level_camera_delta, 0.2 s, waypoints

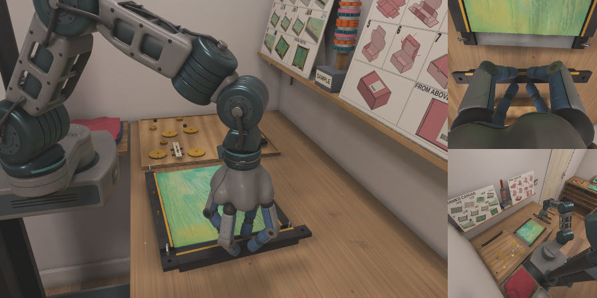R 32 430 508, 1 100 0, 90 -1 -44, 29, tips 0 -24 155, 25 0 155, 0 24 156, -24 0 155. Base. Camera 520, 0 44 90, 100 -1 0

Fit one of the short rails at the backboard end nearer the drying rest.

R490497547500503500485t500519490i470500482m500470482r530500482 B500500500
